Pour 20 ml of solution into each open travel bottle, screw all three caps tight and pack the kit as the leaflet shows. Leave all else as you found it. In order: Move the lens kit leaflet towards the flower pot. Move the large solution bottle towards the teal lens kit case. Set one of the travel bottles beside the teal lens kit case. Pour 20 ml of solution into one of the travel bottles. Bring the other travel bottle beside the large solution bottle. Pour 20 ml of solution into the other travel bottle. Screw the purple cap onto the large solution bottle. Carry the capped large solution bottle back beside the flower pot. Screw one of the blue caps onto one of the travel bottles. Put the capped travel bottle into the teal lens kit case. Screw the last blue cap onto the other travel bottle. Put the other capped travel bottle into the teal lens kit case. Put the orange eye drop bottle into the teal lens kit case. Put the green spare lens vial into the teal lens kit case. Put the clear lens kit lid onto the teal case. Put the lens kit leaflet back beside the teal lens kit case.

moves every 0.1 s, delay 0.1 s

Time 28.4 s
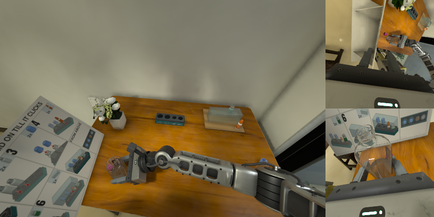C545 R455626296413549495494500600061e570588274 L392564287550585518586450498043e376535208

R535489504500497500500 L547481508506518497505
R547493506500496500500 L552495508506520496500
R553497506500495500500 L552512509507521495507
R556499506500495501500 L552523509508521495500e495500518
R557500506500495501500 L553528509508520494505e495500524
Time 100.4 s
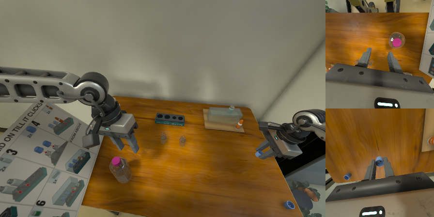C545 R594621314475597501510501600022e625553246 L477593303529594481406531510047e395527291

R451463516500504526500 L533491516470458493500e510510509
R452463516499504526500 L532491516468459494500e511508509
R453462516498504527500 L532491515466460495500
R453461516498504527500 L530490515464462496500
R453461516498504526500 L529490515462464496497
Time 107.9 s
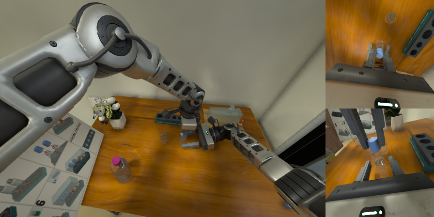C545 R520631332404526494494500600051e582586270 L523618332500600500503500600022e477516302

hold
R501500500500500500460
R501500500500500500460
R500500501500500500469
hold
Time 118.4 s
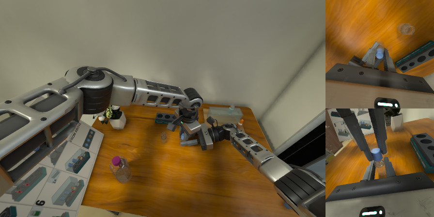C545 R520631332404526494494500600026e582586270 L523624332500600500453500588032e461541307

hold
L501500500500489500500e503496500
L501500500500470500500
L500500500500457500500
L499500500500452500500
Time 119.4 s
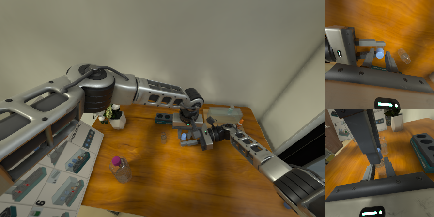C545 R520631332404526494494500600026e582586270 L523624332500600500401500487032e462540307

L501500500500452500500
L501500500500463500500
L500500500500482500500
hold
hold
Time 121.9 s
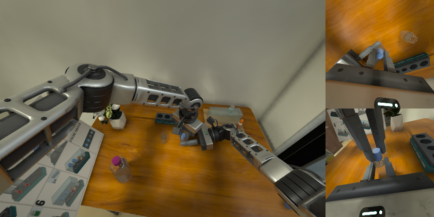C545 R520631332404526495495500600026e582586270 L523624332500600501431500573022e462540307

hold
hold
hold
hold
R509498500
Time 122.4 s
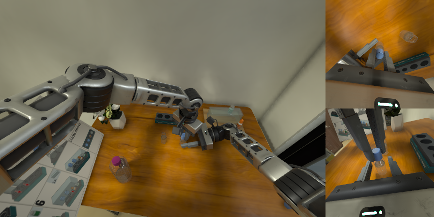C545 R520631332404526494494500600046e582586270 L523624332500600501432500573022e462540307

R519495500
R530492501 L500496500
R537490499499500498500 L500490500
R539491488496501492500 L498484505500498500500
R537492476494502486500 L495481509500496500500
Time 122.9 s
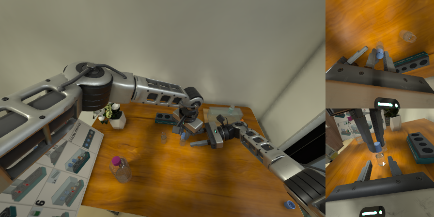C545 R535628331404529494495501600046e592583266 L523621332500600500432500573022e461537308

R538493467493504481500 L490479518500492500500
R541492463492505478500 L484476531500486500500
R544491460492505477500 L479474541500482500500
R546490460492506477500 L478474543500481500500
R546489459492508476497 L478475543500482500500
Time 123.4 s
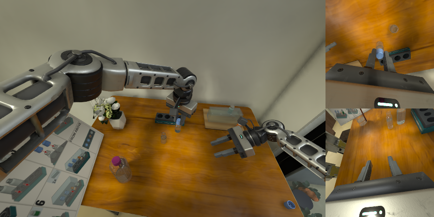C545 R558623312422563496507515599046e619566245 L515608347500600500416500555022e457532309

R547489459493508476500 L479476540501483500500
R547489459494508477500 L483480532501485500500
R548489460495509477500 L489487522501490500500
R548488460495510476500 L494493512500495500500
R548488460496511476500
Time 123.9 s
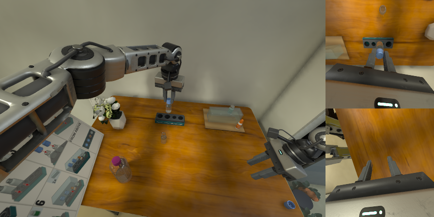C545 R584617290457590498532517593043e631531230 L506598364500600501405500531022e461531308

R548488460498511477500 L500500501
R547487462499510478500
R539489468499508481500
R526492478499506487500
R515496488500504493500
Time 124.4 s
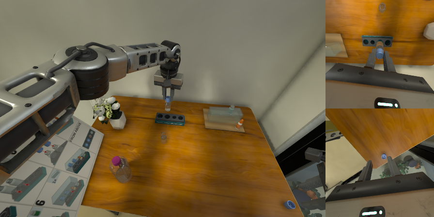C545 R607611271496600500552502585043e626501226 L506597365500600501405500531022e462531308

hold
R501500499
hold
hold
R500502500 L500502500
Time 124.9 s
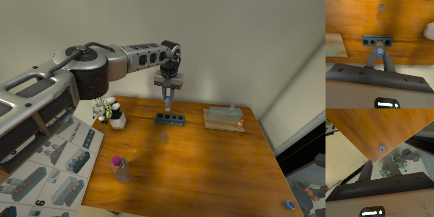C545 R610610269499600500554500584043e625500225 L506598365500600501405500531022e462531308

R500509500e501510500 L500509500e500508500
R500517500e501519500 L500517500e500516500
R500523501e502524501 L500523500e501521500
R500523500e502523502 L500523500e501521500
R500518500e500518501 L500519500e500518500
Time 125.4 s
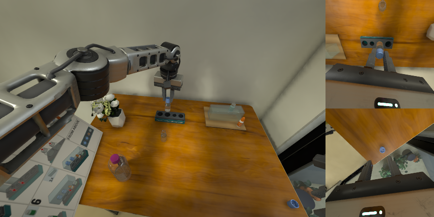C545 R610612269499600500554500584043e626503226 L505600365500600501405500531022e462534308

R500517500e499517500 L500517500e500517500
R500514500e498516499 L500514500e499516500
R500508500e497509498 L501507500e499510501
hold
R500499500
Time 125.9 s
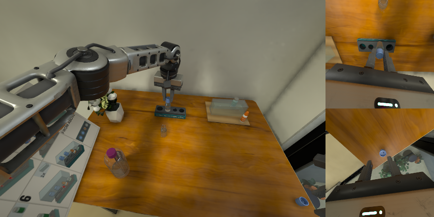C545 R610610269500600500554500584043e625500225 L506597365500600501405500531022e462531308

hold
hold
R500501500
hold
B505500500
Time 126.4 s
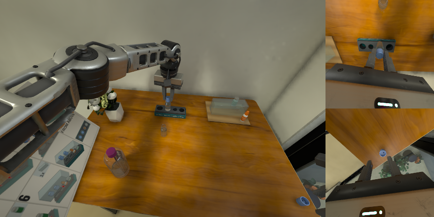C545 R610610269499600500554500584043e625500225 L506597365500600501405500531022e462531308

B512500500
B512500500
hold
hold
hold
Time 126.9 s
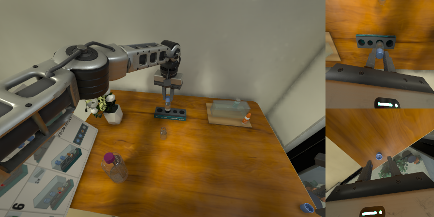C545 R610610269499600500554500584043e625500225 L506597365500600500405500531022e462531308

hold
hold
hold
hold
hold
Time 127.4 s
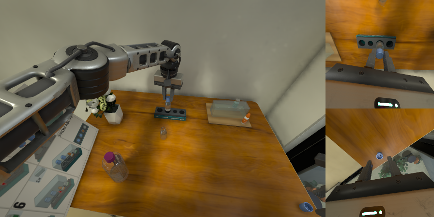C545 R610610269499600500554500584043e625500225 L506597365500600501405500531022e462531308

hold
L500501500
L500503501
L500505501
L500505500
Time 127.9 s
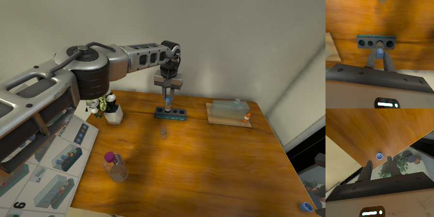C545 R610610269499600500554500584043e625500225 L506598365500600501405500531022e463532308

L500505500
L500505500
L500506500
L500506500
L500505500
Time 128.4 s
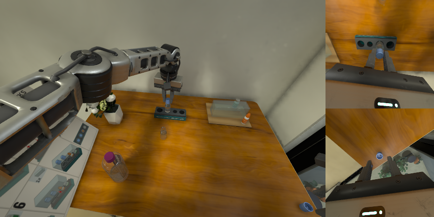C545 R610610269499600500554500584043e625500225 L506601365500600501405500531022e463534308

L500505500
L500505500
L500505500
L500505500
L500505500
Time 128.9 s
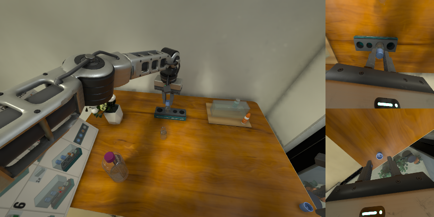C545 R610610269499600500554500584043e625500225 L506604365500600501405500531022e464535307

L499505500
L500505500
L500505501
L500505500
hold
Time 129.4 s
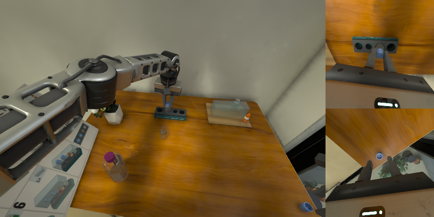C545 R610610269499600500554500584043e625500225 L505607365500600501405500531022e465537307

L500502500
hold
hold
L501500500500500500510
hold
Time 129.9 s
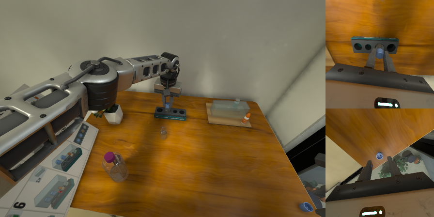C545 R610610269499600500554500584043e625500225 L505608365500600501405500531022e466537307

hold
hold
hold
hold
R500508499 L499495500
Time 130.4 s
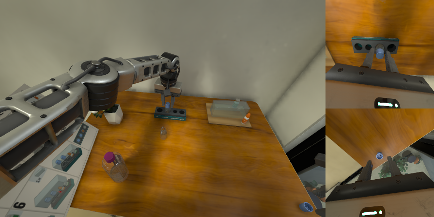C545 R610610269499600500554500584043e625500225 L506608365500600501405500531032e466537307

R501517498 L499488500
R501522498 L500480500
R501523499500500499500 L500476500
R500518500 L500480500
R500512500 L500487499
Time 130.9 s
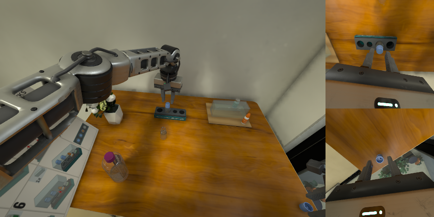C545 R610620268500600500554500584043e628509227 L505599365500600501405500531032e463531308

L500494499
hold
hold
R500500500
R500500500500500500460
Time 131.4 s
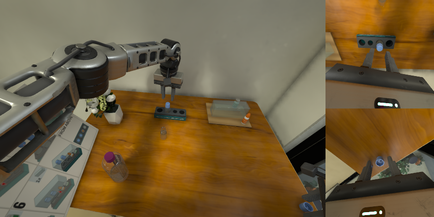C545 R610622268500600500554500584043e629510227 L506596365500600501405500531032e462530308

R500500500500500500460
R500500500500500500461
hold
hold
hold
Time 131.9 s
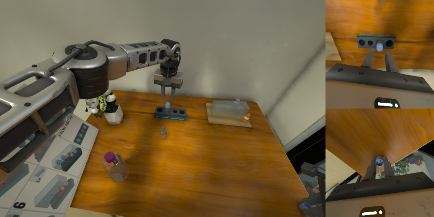C545 R610622268500600500554500584021e629510227 L506596365500600501405500531032e462530308

hold
hold
R500491501 L501491495495490496500
R496480504501499502500 L502481490489479492500
R482472514504497509500 L503471484483467490500
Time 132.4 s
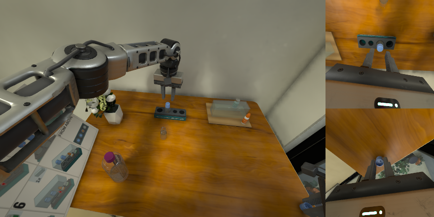C545 R610619269500600500554500584021e627507227 L506594364504600496402505521032e460529308

R469468524507495516500 L505464479476459489500
R460466531510493521500 L505459477471456491500
R455465534511492523500 L505458477467456494500
R453465536512492524500 L505459478466457496500
R453464535512492524500 L505461480466458498500
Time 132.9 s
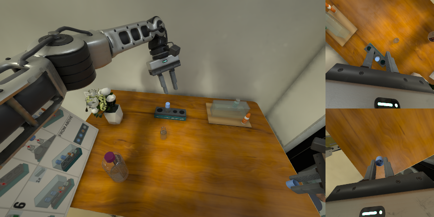C545 R591601283466593514544502590021e627506222 L509573353536586464420509441032e451526310

R453463535512492524500 L505464481465459499500e460498500
R454463535511492524500e508534508 L506466482465458499503e451498499
R454463534511492524500 L506469483466458498500
R454462533512492524500 L505471484465459498500
R456460533512492524500 L505471486464459496500
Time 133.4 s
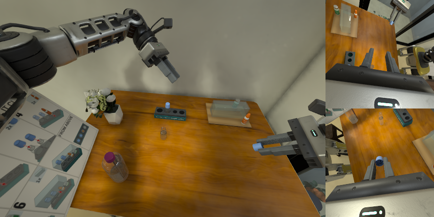C545 R565580302427564523529499596021e631524227 L512554342572557460483459410035e425525307

R456461533511492524500 L505474486463460494503
R456461533511492524500 L504475487462464491500
R457461532512493524500 L503477489463468489500e462500479
R459460532512493524500 L501483492472477491500
R459460531511493523500 L500489494482487493500
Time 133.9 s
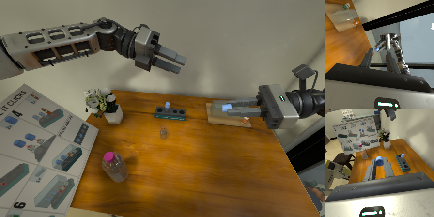C545 R543561318405525519517489598021e628546243 L514541336595529487520413455038e406526298

R460462530511493523500 L501496498491494496500
R464465528510493521500
R474474520508495516500 L500500500
R483483512505497510500
R492492505502499505500
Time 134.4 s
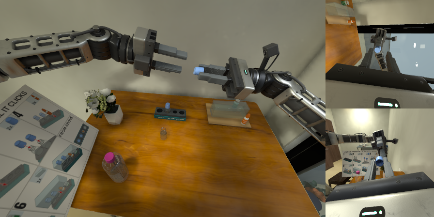C545 R523542333402482506511475596021e608567268 L514539335598521495519405473038e402527296

R498498502
hold
hold
L505500500
L510501499
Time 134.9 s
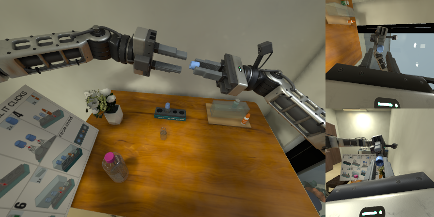C545 R522540334402479506511475596021e607568268 L514539335598521494519406473038e402527296

L514502499
L516503499
L513503499
L509502499
hold
